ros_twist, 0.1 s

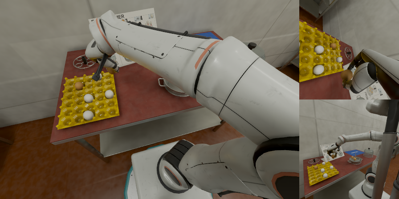R 528 187 175, 35 -26 -90, 70 71 7, 23, tips 21 37 177, 22 97 178, 9 64 89, -15 61 79, -31 59 72. Base. Camera 12 137 566, 58 -16 -80, -27 -96 0

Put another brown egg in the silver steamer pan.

twist: {linear: {x: 0.040, y: -0.242, z: 0.034}, angular: {x: 0.05, y: -0.03, z: -0.65}}
gripper: {position: 0.007}
thumb: {thumb_x: 0.000, thumb_y: 0.000, thumb_z: 0.000}
index: {index_x: 0.000, index_y: 0.000, index_z: 0.000}
middle: {middle_x: 0.000, middle_y: 0.000, middle_z: 0.000}
ring: {ring_x: 0.000, ring_y: 0.000, ring_z: 0.000}
little: {little_x: 0.000, little_y: 0.000, little_z: 0.000}
cmd_vel: {linear: {x: 0.000, y: 0.000}, angular: {z: 0.00}}
